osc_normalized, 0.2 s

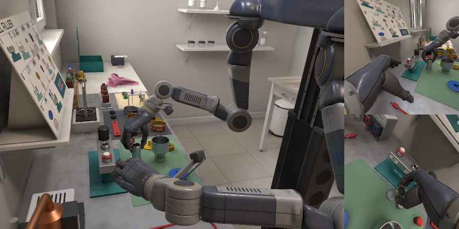R 436 -246 96, 0 0 -100, 98 19 0, 25, tips 15 26 124, 24 66 125, 6 66 126, -9 40 60, -21 40 54. L 471 46 175, -13 -66 -74, -67 61 -42, 96, tips 15 12 123, 21 -106 124, 4 -106 125, -13 -107 122, -28 -104 102. Base. Camera 582 624 619, -28 -87 -40, -96 29 5

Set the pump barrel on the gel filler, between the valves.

[0.016, -0.003, 0.077, -0.002, 0.001, 0.213, 0.78, 0.000, 0.008, 0.000, 0.000, 0.000, 0.000, -0.006, -0.006, 0.000, 0.000, 0.005, -0.008, -0.002, 0.005, -0.006, 0.000, 0.000, 0.000, 0.000, 0.000, 0.000, -1.00, 0.000, 0.000, 0.000, 0.000, 0.000, 0.000, 0.000, 0.000, 0.000, 0.000, 0.000, 0.000, 0.000, 0.000, 0.000, 0.000, 0.000, 0.000]
